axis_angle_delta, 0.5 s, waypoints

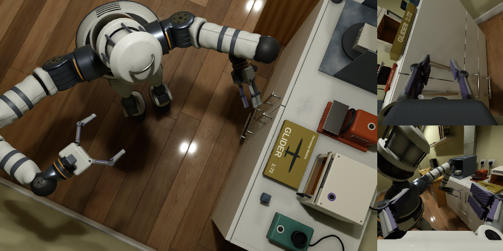R 323 -110 1121, -33 94 -7, 93 31 -17, 120. L 330 409 740, 92 -1 -39, -33 -54 -78, 46. Camera 533 50 2098, -15 6 -99, 36 93 0

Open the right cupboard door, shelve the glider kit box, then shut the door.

right position: 0.0 0.0 0.0; rotation: 0.30 0.30 0.90 0.1
left position: 0.1 -1.1 -6.5; rotation: -0.72 -0.05 0.69 40.5
